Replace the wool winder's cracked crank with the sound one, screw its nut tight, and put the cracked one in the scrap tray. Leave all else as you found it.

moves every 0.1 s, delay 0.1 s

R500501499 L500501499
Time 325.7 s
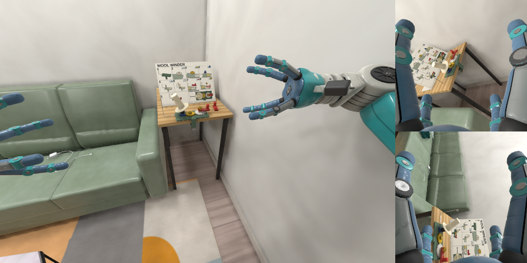C535 R535524324402508519514457589126t500427623i572500623m500572623r428500623e597544246 L432537296579507562562496422126t500573623i573500623m500427623r427500623e360493210 E492536

R500498499e504496501 L500498500
R500491500e509487501 L500491500e499487501
R500483500e511478502 L500483500e499478502
R501478500e511474502 L500478499e499473502
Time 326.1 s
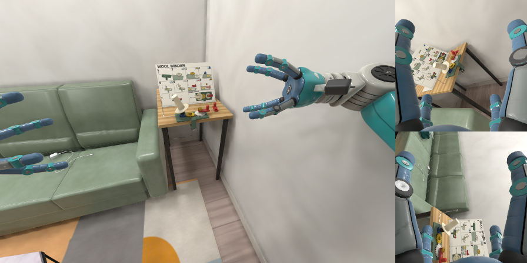C535 R535524324402508519514457589126t500427623i572500623m500572623r428500623e600543247 L432536296579507562562496422126t500573623i573500623m500427623r427500623e359492210 E492536

R500478499e510474502 L500478499e499474501
R500481499e508476501 L500481499e500477501
R500488499e506481500 L500488499e500483501
Re504490500 L500496500e500492501
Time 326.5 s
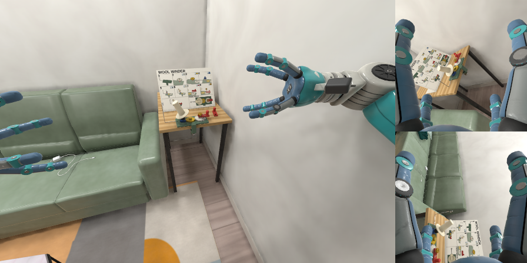C535 R535524324402508519514457589126t500427623i572500623m500572623r428500623e604542247 L432536296579507562562496422126t500573623i573500623m500427623r427500623e359492211 E492536

Le500498501
hold
hold
hold
R496505496500501498500t500507500i494500500m500494500r506500500 L508499498513497504500t500493500i493500500m500507500r507500500
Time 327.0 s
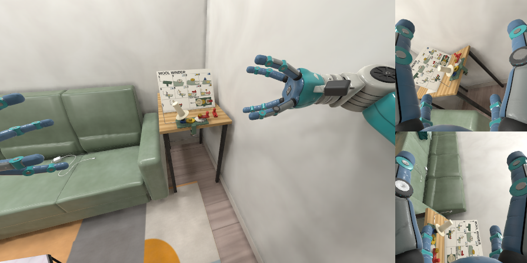C535 R535524324402508519514457589126t500427623i572500623m500572623r428500623e604542247 L432537296579507561562496422126t500573623i573500623m500427623r427500623e359492211 E492536

R491510491500502495500t500512500i488500500m500488500r512500500 L515498496525493508500t500488500i488500500m500512500r512500500
R485516484500503491500t500511500i489500500m500489500r511500500 L516500495531487513500t500489500i488500500m500512500r512500500
R479521480500504488500t500509499i490500499m500490499r510500499 L514502496532483519500t500491500i489500500m500511500r511500500
R474526476499505486500t500506500i490500500m500490500r510500500 L510509496528480525500t500494500i489500500m500511500r511500500
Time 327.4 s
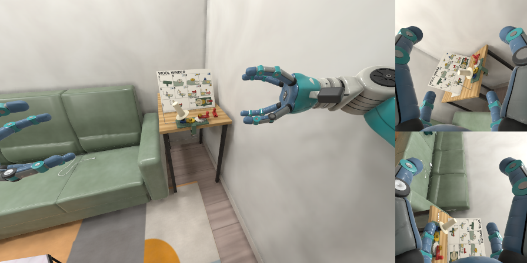C535 R530530319404517522512456589109t500439623i561500624m500561624r439500624e605543242 L437536295569494572570532436109t500561623i561500623m500439623r439500623e367511199 E492536

R471530473499506484500t500505500i489500500m500489500r511500500 L506516496523478530500t500495500i489500500m500511500r511500500
R470530472500506483500t500505500i488500500m500488500r512500500 L503523494516478534500t500495500i489500500m500511500r511500500
R469530471500506482500t500506500i489500500m500489500r511500500e481510485 L504528492509480537500t500494500i489500500m500511500r511500500
R469531472499506482500t500507500i489500500m500489500r511500500e473512484 L505533488503485540500t500492500i489500500m500511500r511500500
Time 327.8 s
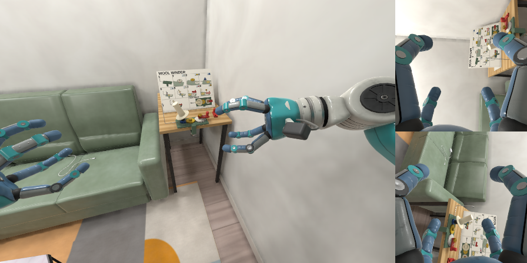C535 R517543308413540530509453588089t500446623i549500623m500549623r451500623e601546235 L439543294546496588557578473089t500554624i548500623m500452623r452500623e389532179 E492536

R469531473499506482500t500508500i488500500m500488500r512500500e468511484 L507537484498490542500t500492500i488500500m500512500r512500500
R469532473499506482500t500509500i495500500m500495500r505500500e465510483 L509539479494496542500t500491500i488500500m500512500r512500500
R469531473499506482500t500509500i495500500m500495500r505500500e462508483 L512540475491501542500t500492500i488500500m500512500r512500500
R471530474499505483500t500511500i496500500m500496500r504500500e463506484 L515539470489507540500t500489500i487500500m500513500r513500500e501495490
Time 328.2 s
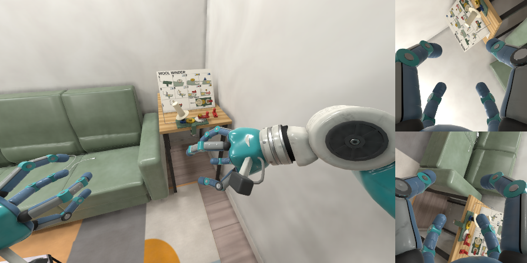C535 R504557296430561536505453588069t500456623i538500623m500538623r462500623e586550227 L442560286529524593503597474066t500544624i535500624m500465624r465500624e404536167 E492536

R474526477499504485500t500504499i490500498m500490498r510500498 L516537467487512538500t500488500i494500500m500506500r506500500e488492498
R482519484499503489500t500517495i472500490m500472490r528500490 L517534464486517535500t500487500i494500500m500506500r506500500
R489512491500502493500t500505499i494500499m500494499r506500499 L519531462485521532500t500492499i497500499m500503499r503500499
R493509494500501495500t500501501i507500502m500507502r493500502 L520528460486524529500t500490496i482500493m500518493r518500493
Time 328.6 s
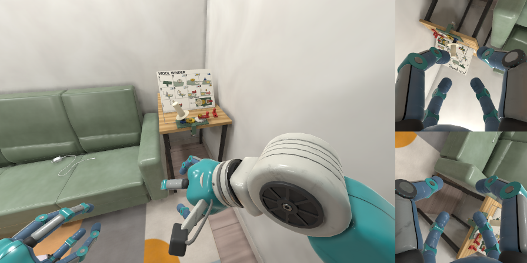C535 R495566287445574539501454589040t500469621i522500619m500522619r478500619e575551222 L450576271524555580447576463043t500530624i526500624m500474624r474500624e397533169 E492536

R494506495500501497500 L519523461487525524500t500496500i499500500m500501500r501500500
R496504497 L514518469489521517500t500491498i489500496m500511496r511500496
R499502499500500499500 L510512478492515511500t500484493i481500489m500519489r519500489
Rt500499500 L506506489496508506500t500499500i501500500m500499500r498500500
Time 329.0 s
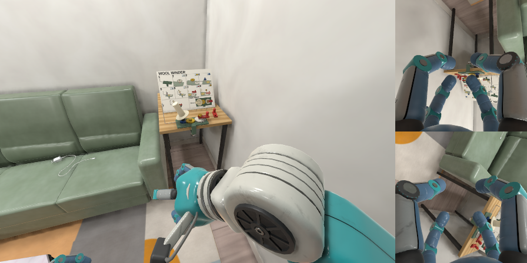C535 R493568286448576540500454589054t500466623i534500623m500534623r466500623e573551221 L457585256525576560415548476025t500522622i517500621m500483621r483500621e390531176 E492536

L502503496t500506503i511500505m500489505r489500505
Li516500507m500484507r484500507
hold
Lr496500501
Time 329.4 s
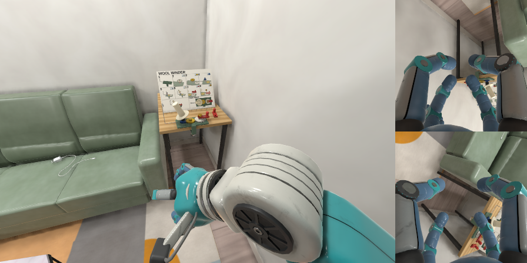C535 R493568285448576539499454589056t500465623i534500623m500534623r466500623e573551221 L457586254525578557413544479032t500524623i521500623m500479623r479500623e389531177 E492536

hold
R500502500 L501501501
R500503500 L501502501i501500500
hold
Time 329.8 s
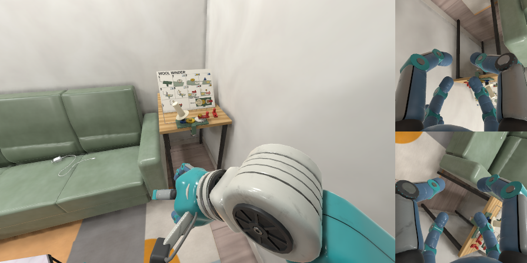C535 R493569286448576540499454589056t500465623i534500623m500534623r466500623e573551221 L458586254525578557413544479035t500524623i524500623m500476623r476500623e390531177 E492536

hold
hold
B503500501
B510500505
R500502501499500500500 B521500511
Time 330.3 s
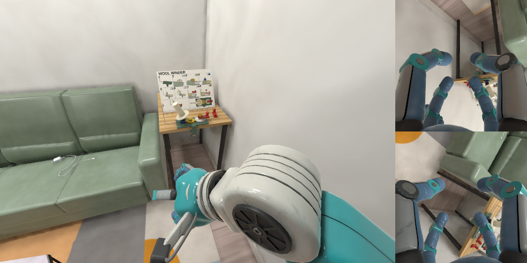C535 R493569286448576540500453589056t500465623i534500623m500534623r466500623e573551223 L458586254525578558413544479035t500524623i524500623m500476623r476500623e389531178 E492536

B532500518
B542501523
B551501528
B558501531
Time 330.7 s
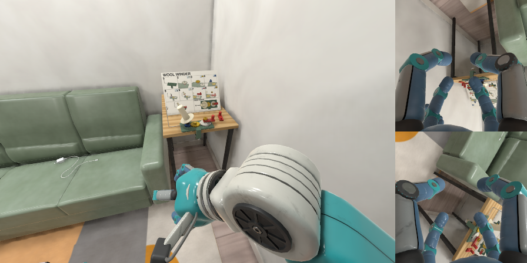C535 R493569286448576539500454589056t500465623i534500623m500534623r466500623e573551225 L458586254525578557413544479035t500524623i524500623m500476623r476500623e389531179 E492536

L500501500 B562501534
B565502536
B566502536
B564502534
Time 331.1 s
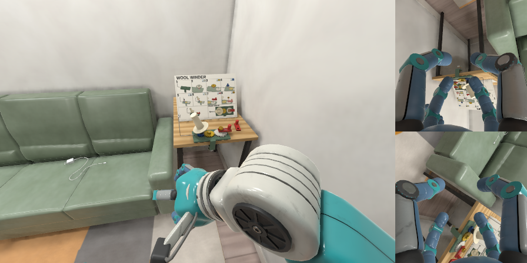C535 R493569285448576539500454589056t500465623i534500623m500534623r466500623e573551226 L458586254525578557413544478035t500524623i524500623m500476623r476500623e390531179 E492536

B560503531
B554503527
B547504519
B538504511
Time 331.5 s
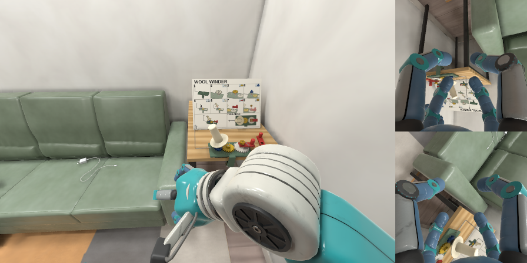C535 R493569285448576539499454589056t500465623i534500623m500534623r466500623e573551224 L458586254525578557413544478035t500524623i524500623m500476623r476500623e390531177 E492536

B526504503
B515505496
B506505492
B503505487
